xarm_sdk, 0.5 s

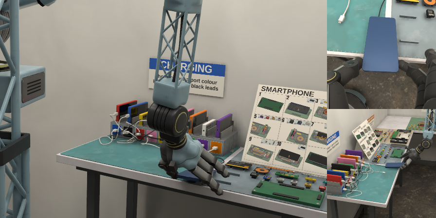R 367 -493 31, 61 -22 -76, -31 -95 3, 73, tips 0 -51 176, 30 100 174, 0 45 177, -30 97 175. Camera -938 -542 495, 97 10 -20, 12 -99 5
arm.set_servo_cartesian([366.7, -493.5, 31.4, 178.0, -40.4, -16.5])
arm.set_gripper_position(410)
arm.move_thumb(0.0, -51.4, 175.9)
arm.move_index(30.3, 100.1, 174.5)
arm.move_middle(0.0, 45.3, 176.8)
arm.move_ring(-30.3, 97.2, 175.5)

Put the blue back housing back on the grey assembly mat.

arm.set_servo_cartesian([368.5, -494.0, 42.1, 178.0, -40.4, -16.5])
arm.set_gripper_position(328)
arm.move_thumb(0.0, -44.6, 175.0)
arm.move_index(30.3, 96.3, 175.8)
arm.move_middle(0.0, 35.8, 175.3)
arm.move_ring(-30.3, 94.8, 176.5)
